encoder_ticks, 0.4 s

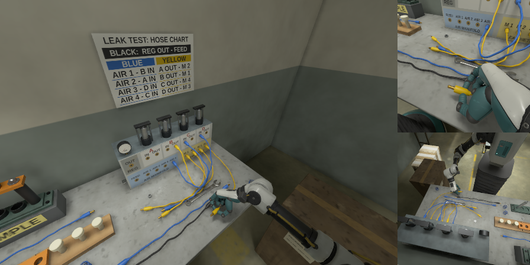R joints -14 46 121 73 -59 8, 352 -229 868, -20 52 -83, 94 33 -2, 2, tips 18 34 106, 18 58 108, 6 44 63, -10 42 56, -22 41 51. Torso joints 379. Base. Head -22 33. Camera 82 -39 1500, 77 -31 -56, -38 -93 0
1888,2566,3425,2879,1378,2135,2,18,34,106,18,58,108,6,44,63,-10,42,56,-22,41,51,379,0,0,2048,1797,2425

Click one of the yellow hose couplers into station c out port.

1973,2582,3565,2647,1232,2552,0,20,52,96,23,39,96,6,45,62,-11,43,55,-22,42,50,379,0,0,2048,1797,2425
